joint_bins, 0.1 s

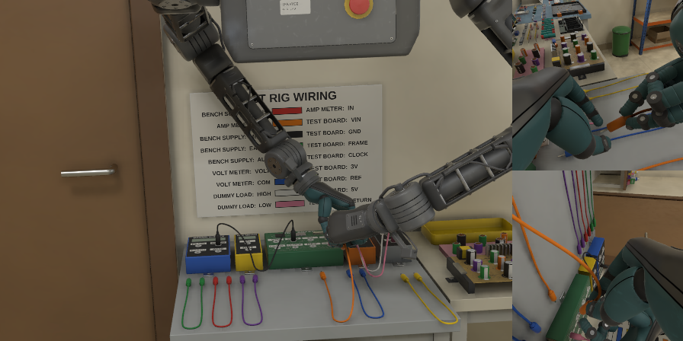R joints -14 46 -86 108 -91 -47 37, 119 -63 112, 83 -3 -55, 4 100 1, 0, tips 15 37 124, 16 53 126, 7 45 64, -10 42 57. L joints 74 1 -146 94 30 7 67, 165 -64 101, -49 0 -87, -1 100 0, 7, tips 15 -31 125, 15 -62 126, 6 -43 73, -10 -40 66. Torso joints 589. Base. Camera -1296 153 610, 97 -3 -23, -4 -100 -4

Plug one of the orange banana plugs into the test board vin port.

124 130 129 134 135 126 123 0 128 128 128 128 128 128 128 128 128 128 128 128 133 135 133 141 125 113 123 18 128 128 128 128 128 128 128 128 128 128 128 128 128 128 128 128
